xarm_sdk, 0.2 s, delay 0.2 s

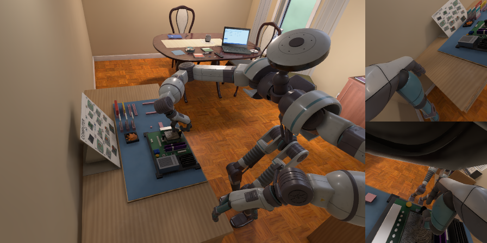R 542 -204 96, 0 0 -100, -99 17 0, 9, tips 24 37 133, 26 79 135, 9 55 93. L 557 415 237, -1 1 -100, -94 34 1, 119, tips 22 14 152, 30 -130 154, 6 -130 154. Base. Camera 918 674 949, -31 -72 -63, -94 33 9
right.set_servo_cartesian([542.4, -203.9, 95.7, -179.9, 0.1, -99.9])
right.set_gripper_position(62)
right.move_thumb(24.2, 37.5, 133.1)
right.move_index(26.2, 78.7, 135.3)
right.move_middle(8.8, 54.5, 92.8)
left.set_servo_cartesian([557.4, 415.3, 236.6, 179.6, 0.3, -109.9])
left.set_gripper_position(850)
left.move_thumb(21.5, 13.7, 151.9)
left.move_index(29.9, -129.7, 153.6)
left.move_middle(5.8, -130.2, 154.5)
base.move(0.0, 0.0, 0.0)

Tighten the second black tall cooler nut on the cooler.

right.set_servo_cartesian([541.7, -204.6, 87.7, -179.9, 0.1, -99.9])
right.move_index(26.1, 78.8, 136.2)
right.move_middle(8.8, 54.6, 93.5)
base.move(-0.1, 0.1, 0.0)
